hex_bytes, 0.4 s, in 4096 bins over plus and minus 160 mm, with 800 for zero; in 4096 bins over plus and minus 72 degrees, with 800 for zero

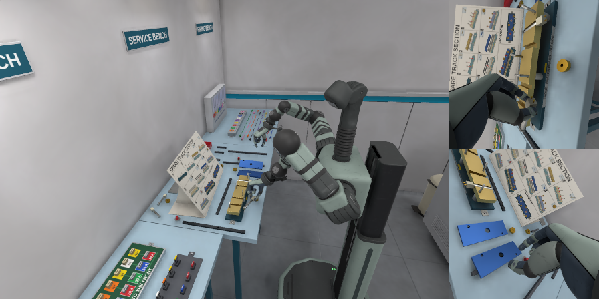R 171 691 1294, 0 100 0, -98 0 -20, 12, tips 13 22 105, 13 57 105, 5 37 62, -8 34 55. L 93 763 904, -25 92 -30, 76 0 -65, 2, tips 12 -28 104, 14 -50 105, 5 -37 56, -9 -34 50. Base. Camera 842, -3 48 88, 100 6 0

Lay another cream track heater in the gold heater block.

8058017FE800800800DA180080080080080080080080080080080080077671D6D89267EBA9DFFF7FE8018007F57F98048017F27E38007EF7E4800800800
